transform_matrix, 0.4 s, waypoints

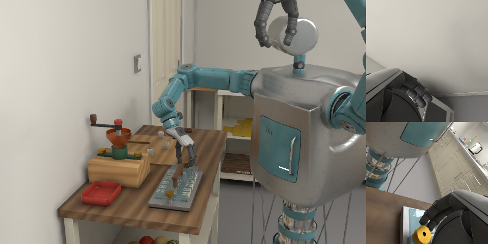R 379 -230 909, 0 0 -100, -26 97 0, 35, tips 15 22 124, 24 72 126, 6 71 125. L 451 300 1406, 0 0 -100, -100 0 0, 45, tips 15 -17 124, 21 -77 125, 4 -77 125. Base. Camera 985 899 1471, -45 -84 -30, -89 47 1
right matrix: -0.966 -0.258 0.000 0.379 -0.258 0.966 -0.003 -0.230 0.001 -0.003 -1.000 0.909; gripper: 0.035; thumb: 0.015 0.022 0.124; index: 0.024 0.072 0.126; middle: 0.006 0.071 0.125
left matrix: 0.001 -1.000 0.001 0.451 -1.000 -0.001 0.000 0.300 0.000 -0.001 -1.000 1.406; gripper: 0.045; thumb: 0.015 -0.017 0.124; index: 0.021 -0.077 0.125; middle: 0.004 -0.077 0.125
base: 0.000 0.000 0.000

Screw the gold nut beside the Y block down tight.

right matrix: -0.387 -0.922 -0.002 0.379 -0.922 0.387 0.002 -0.229 -0.001 0.003 -1.000 0.909
left index: 0.021 -0.076 0.125
